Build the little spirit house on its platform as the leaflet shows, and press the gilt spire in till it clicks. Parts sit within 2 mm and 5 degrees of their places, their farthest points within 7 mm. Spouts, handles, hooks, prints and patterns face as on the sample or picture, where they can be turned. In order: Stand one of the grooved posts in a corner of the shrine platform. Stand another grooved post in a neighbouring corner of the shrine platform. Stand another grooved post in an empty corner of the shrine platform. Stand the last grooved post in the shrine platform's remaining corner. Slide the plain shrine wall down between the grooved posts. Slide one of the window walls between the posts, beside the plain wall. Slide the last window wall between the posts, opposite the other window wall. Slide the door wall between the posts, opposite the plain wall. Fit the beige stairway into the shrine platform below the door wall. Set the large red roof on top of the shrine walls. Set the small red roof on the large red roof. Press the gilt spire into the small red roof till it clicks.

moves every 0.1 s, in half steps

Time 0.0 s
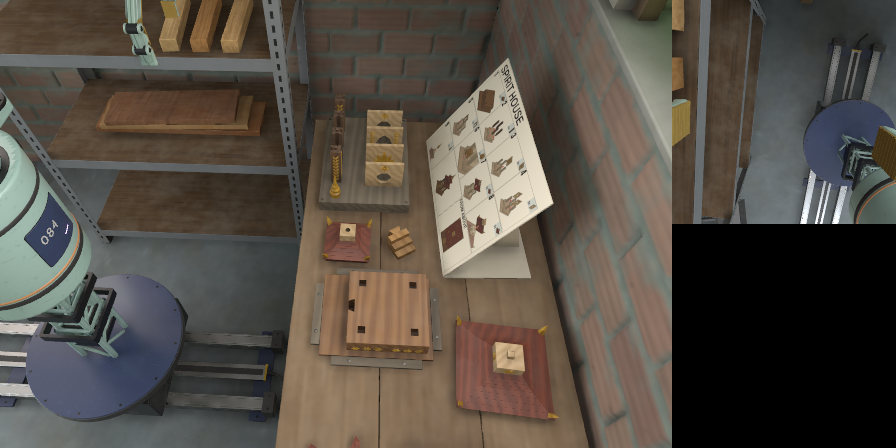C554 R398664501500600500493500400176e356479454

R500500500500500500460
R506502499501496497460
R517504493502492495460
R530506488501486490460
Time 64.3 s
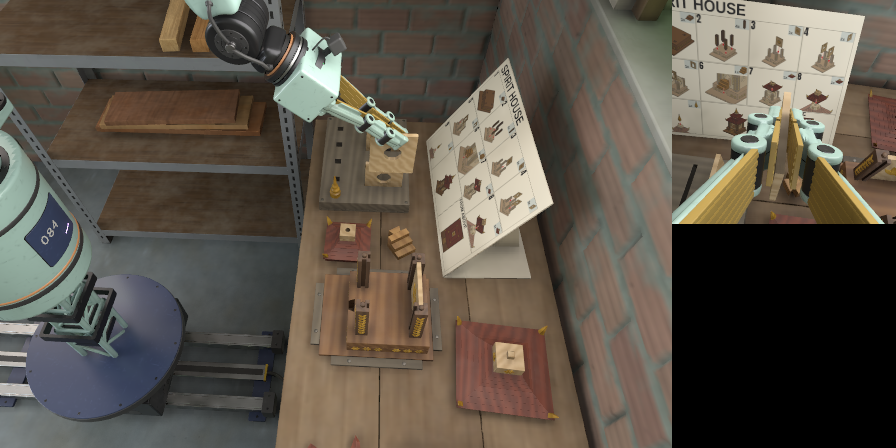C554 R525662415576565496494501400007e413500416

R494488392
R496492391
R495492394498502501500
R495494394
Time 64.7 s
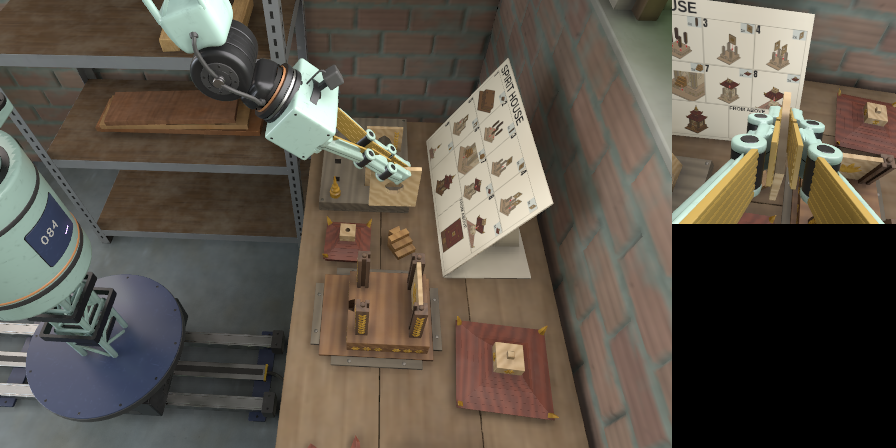C554 R524660392576565496495501400007e411498400

R495500398
R496510409
R496518434
R499524460
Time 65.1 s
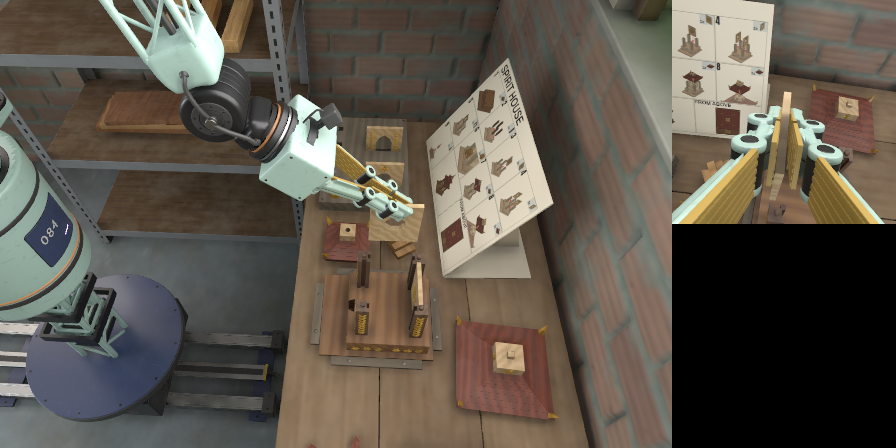C554 R523663374576565497495501400007e411499388

R499522482
R500514496
hold
hold
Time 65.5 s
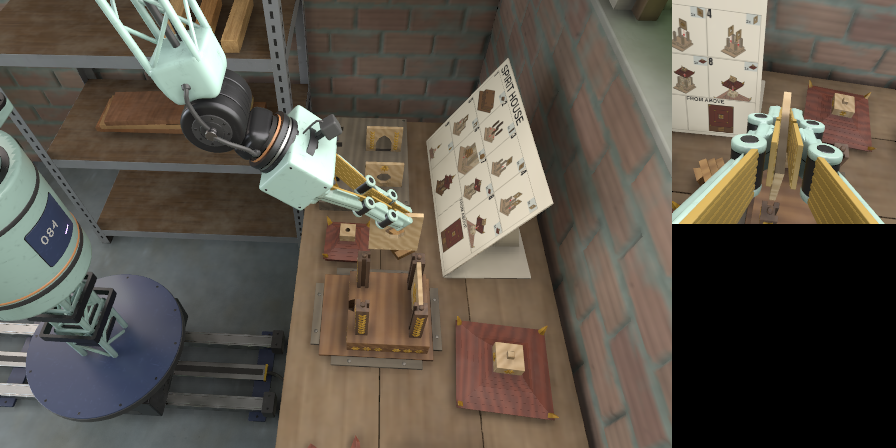C554 R523665373576565495494500400007e414502386

R500500500
hold
R500502500
R500514500
R500526500
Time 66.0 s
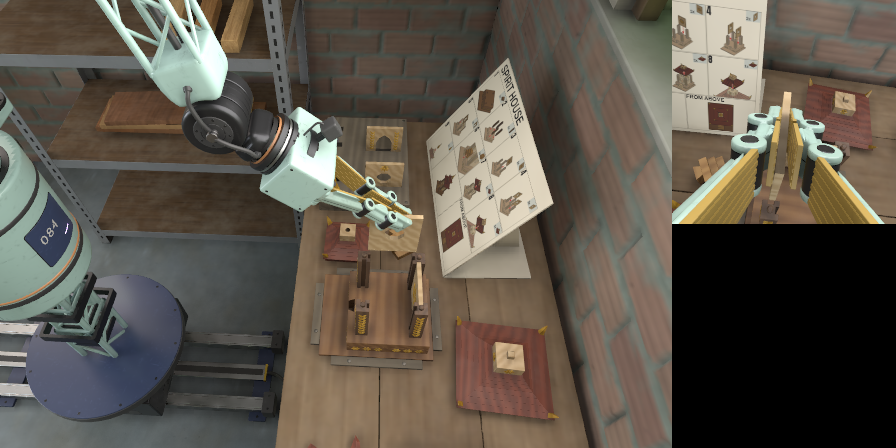C554 R523667373576565495494500400007e415502386

R502532499
R500530500
R500524500
R500518500
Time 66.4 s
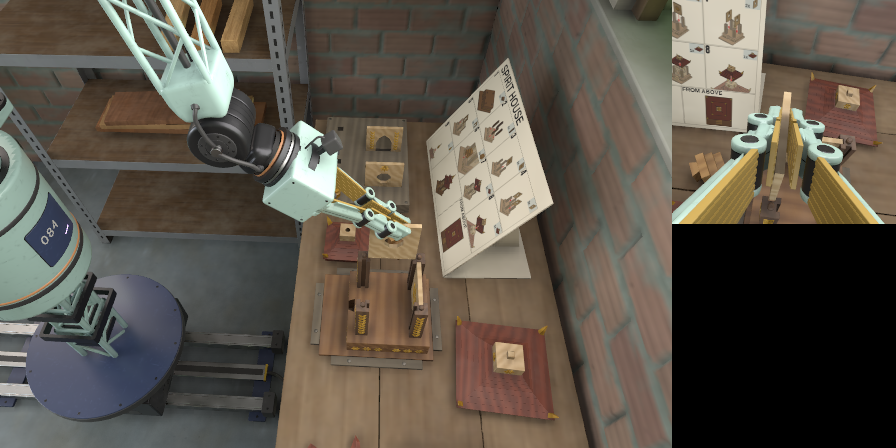C554 R523673373576565495494500400007e420507385

R500514500
R500510500
R500506500
hold
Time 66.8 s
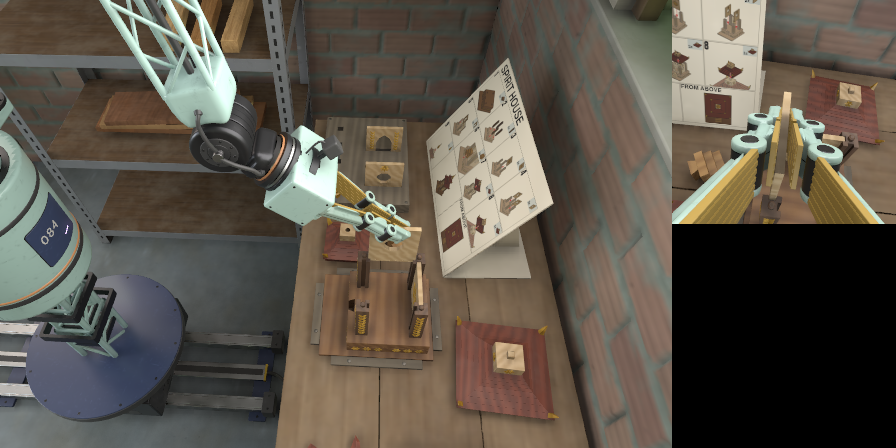C554 R523675373576565495494500400007e422508384

hold
R500516500
R500530500
R500542500
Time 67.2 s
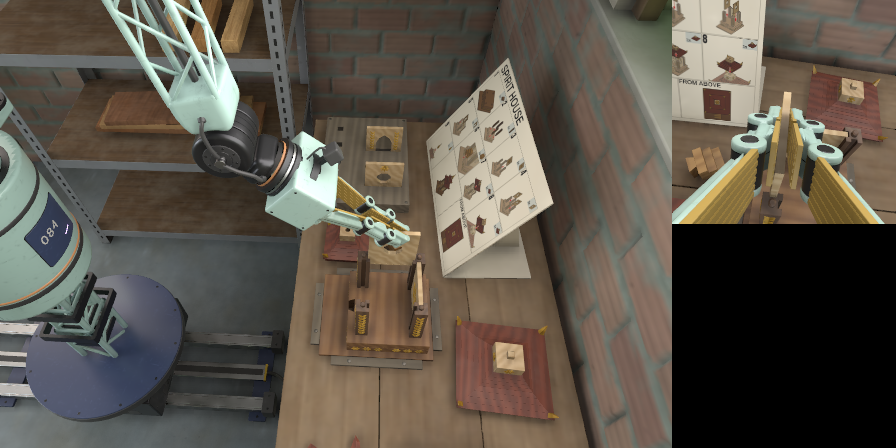C554 R523680373576565495494500400007e424511384

R498544501
R498546501
R500548500
R500548500
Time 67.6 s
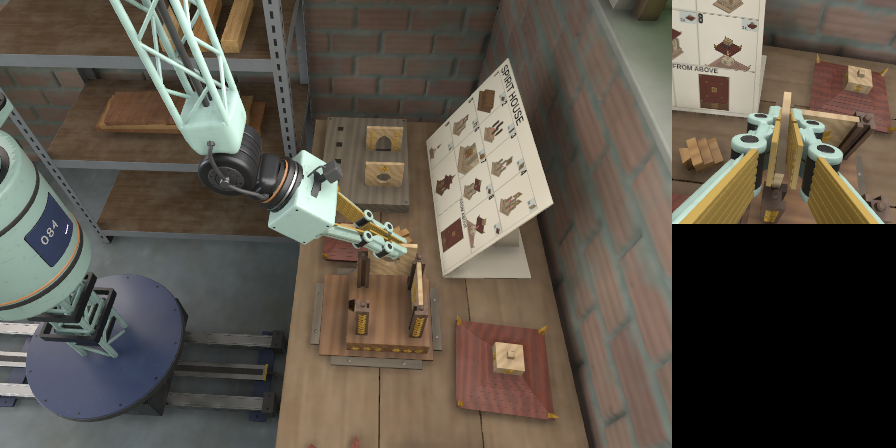C554 R523690373576565495494500400007e432519382

R500546500
R500542500
R500536500
R500526500
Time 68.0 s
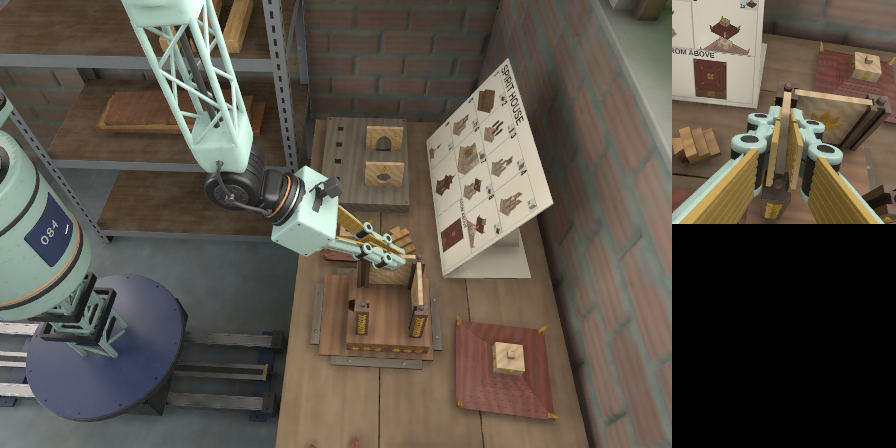C554 R523698373576565495494500400007e438527381

R500516500
hold
hold
R500500500
hold
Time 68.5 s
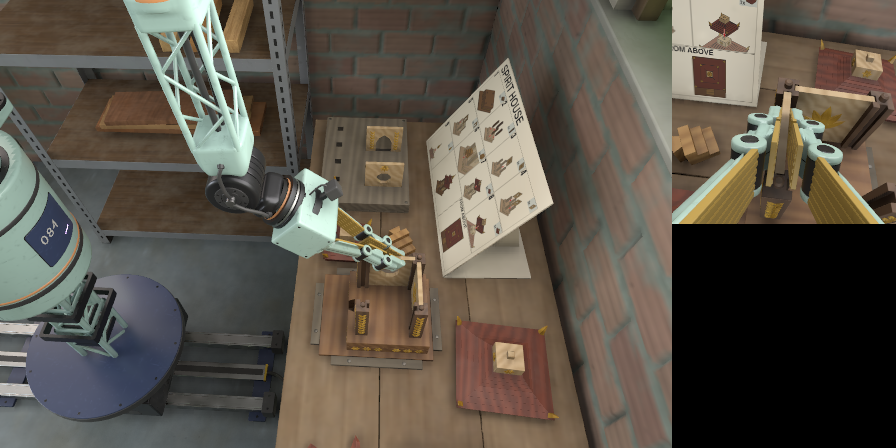C554 R523699373576565495494500400007e440528381

hold
hold
R500500500500500500519
hold
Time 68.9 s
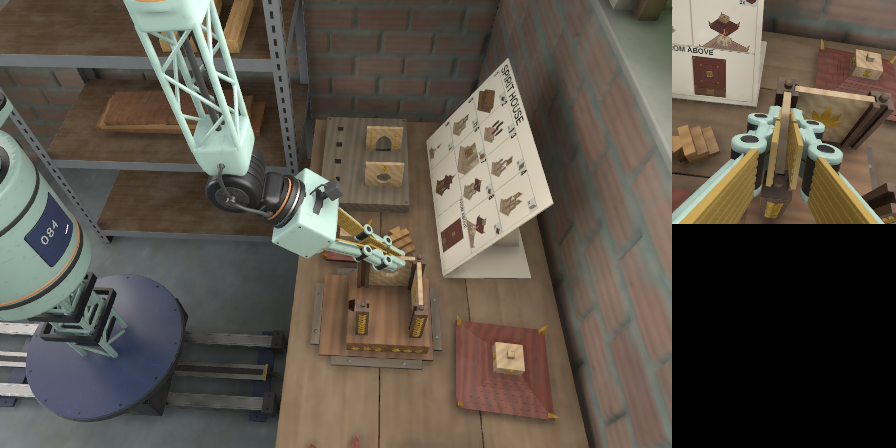C554 R523699373576565495494500400007e439528381

hold
hold
hold
hold
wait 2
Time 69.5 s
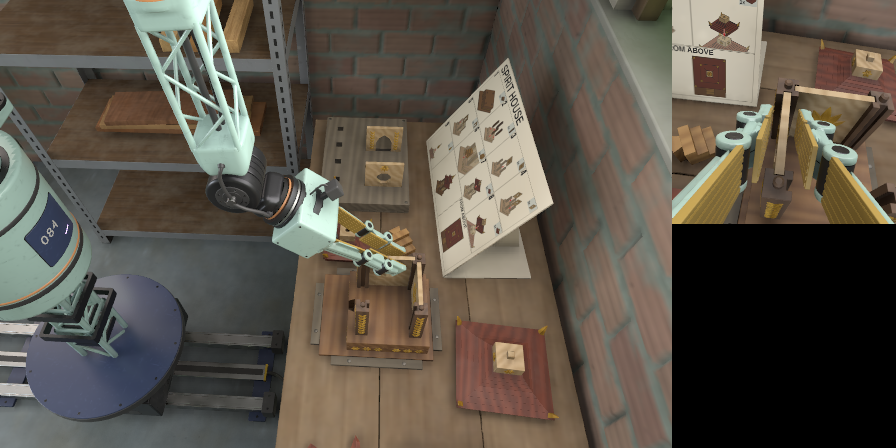C554 R523699373576565495494500400026e439528381

R492486502
R483470502
R476450506
R477444517
